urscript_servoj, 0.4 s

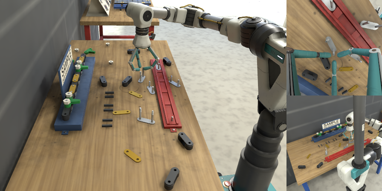R joints 80 70 -63 99 -94 102 108, 504 -372 50, 0 0 -100, -16 99 0, 21, tips 0 -17 167, 15 8 167, -14 8 167. Torso joints 271. Base. Camera 713 795 666, -16 -83 -53, -98 17 3
servoj([1.4042, 1.2269, -1.1081, 1.7279, -1.6398, 1.7889, 1.8803])
rq_move(224)
set_thumb([0.000, -0.017, 0.167])
set_index([0.015, 0.008, 0.167])
set_middle([-0.014, 0.008, 0.167])
set_torso([0.271])
set_base([0.000, 0.000, 0.0000])

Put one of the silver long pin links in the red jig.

servoj([1.3864, 1.2306, -1.1140, 1.7290, -1.6482, 1.7655, 1.8765])
set_middle([-0.015, 0.008, 0.167])
set_base([0.000, 0.000, -0.0001])
